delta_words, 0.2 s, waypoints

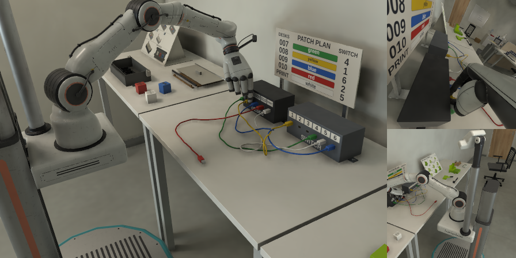R 188 598 1381, 17 99 0, 10 -2 -99, 0, tips 14 52 175, 23 80 178, 9 64 89, -15 61 79, -31 59 72. Base. Camera 663, -3 47 88, 100 7 0

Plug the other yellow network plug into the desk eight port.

R left 2 tipaway 0 open 1t509526491i506471487m500499501r500501500l501499502 B500500500
